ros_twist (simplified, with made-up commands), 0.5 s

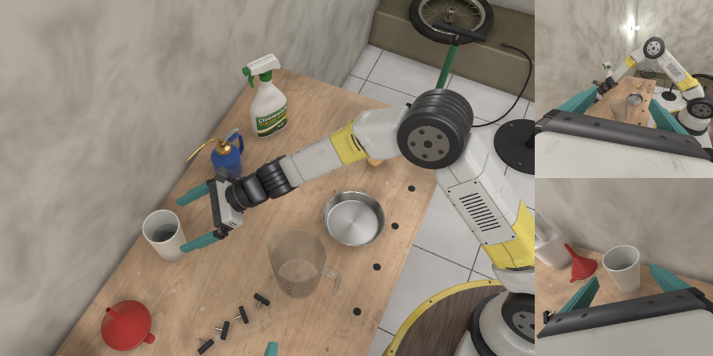R 809 -24 110, 68 54 -50, 62 -79 0, 110. L 384 185 488, 36 -85 -39, -93 -27 -27, 110. Camera 354 292 1112, 29 -43 -85, -88 -47 -6

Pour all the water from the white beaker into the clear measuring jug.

right_twist: {linear: {x: 0.083, y: 0.066, z: -0.067}, angular: {x: 0.00, y: -0.01, z: 0.00}}
right_gripper: {position: 0.098}
left_twist: {linear: {x: 0.001, y: 0.000, z: 0.000}, angular: {x: 0.00, y: 0.00, z: 0.00}}
left_gripper: {position: 0.110}
